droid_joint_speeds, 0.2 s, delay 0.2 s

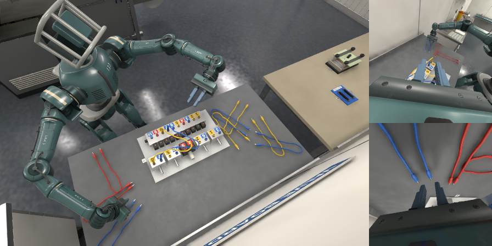R joints 91 60 -109 62 -53 73 90, 527 -405 941, 6 45 -89, -99 12 0, 23. L joints 109 21 -108 37 -6 87 -79, 601 80 1261, -10 -91 -40, -99 11 0, 23. Torso joints 428. Base. Camera 814 -380 1955, -24 44 -87, 87 50 1

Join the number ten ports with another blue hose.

[-0.26, -0.10, 0.04, -0.19, 0.11, -0.10, -0.24, 0.79, 0.01, 0.02, 0.00, 0.03, 0.00, -0.01, 0.00, 0.79, 0.000, 0.000, 0.000, 0.00]
